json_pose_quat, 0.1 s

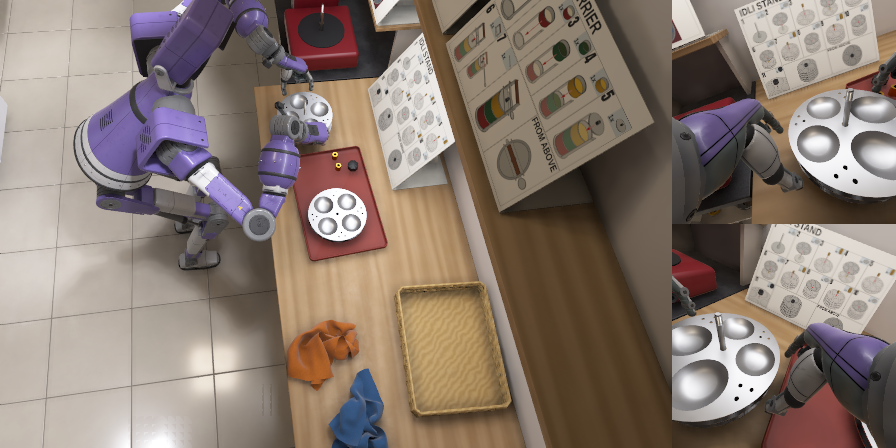R 494 -113 81, -2 27 -96, 100 4 0, 52, tips 15 1 125, 15 92 126, 6 44 75, -10 40 66. L 485 91 81, 2 -27 -96, -100 -5 0, 52, tips 15 -1 124, 15 -92 125, 6 -44 74, -10 -40 66. Base. Camera 245 -1101 1551, 16 41 -90, 97 -22 7
{"right": {"position": [0.494, -0.113, 0.081], "rotation": [0.100, -0.686, -0.715, -0.094], "gripper": 0.052, "thumb": [0.015, 0.001, 0.125], "index": [0.015, 0.092, 0.126], "middle": [0.006, 0.044, 0.075], "ring": [-0.010, 0.040, 0.066]}, "left": {"position": [0.485, 0.091, 0.081], "rotation": [0.094, 0.717, -0.683, 0.101], "gripper": 0.052, "thumb": [0.015, -0.001, 0.124], "index": [0.015, -0.092, 0.125], "middle": [0.006, -0.044, 0.074], "ring": [-0.010, -0.040, 0.066]}, "base": [0.000, 0.000, 0.000]}

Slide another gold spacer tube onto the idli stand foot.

{"right": {"position": [0.495, -0.117, 0.090], "rotation": [0.099, -0.689, -0.712, -0.098], "thumb": [0.014, 0.001, 0.125], "index": [0.015, 0.093, 0.126]}, "left": {"position": [0.485, 0.092, 0.089], "gripper": 0.051, "thumb": [0.015, -0.002, 0.124], "index": [0.016, -0.092, 0.125], "middle": [0.006, -0.044, 0.075]}}
